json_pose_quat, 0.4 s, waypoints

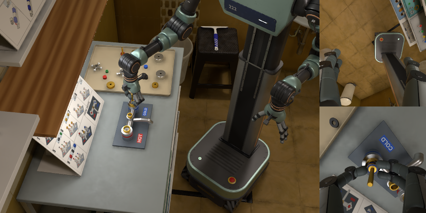R 476 -320 930, 0 0 -100, 12 99 0, 16, tips 0 -18 130, 12 13 130, -12 16 130. L 243 249 967, -1 -2 -100, -7 -100 2, 126, tips 0 75 145, 12 -74 147, -12 -74 147. Base. Camera 1268 532 2244, -49 -43 -76, -65 76 -1
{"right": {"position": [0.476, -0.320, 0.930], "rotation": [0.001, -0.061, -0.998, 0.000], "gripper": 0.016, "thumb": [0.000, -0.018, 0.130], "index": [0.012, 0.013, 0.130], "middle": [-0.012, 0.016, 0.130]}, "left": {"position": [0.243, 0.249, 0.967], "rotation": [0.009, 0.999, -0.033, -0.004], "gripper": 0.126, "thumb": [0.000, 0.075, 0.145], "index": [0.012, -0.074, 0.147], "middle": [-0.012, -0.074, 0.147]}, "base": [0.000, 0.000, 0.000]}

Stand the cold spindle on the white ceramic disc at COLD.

{"right": {"position": [0.476, -0.319, 0.924], "gripper": 0.001, "thumb": [0.000, -0.014, 0.127], "index": [0.012, 0.011, 0.129], "middle": [-0.012, 0.010, 0.128]}}
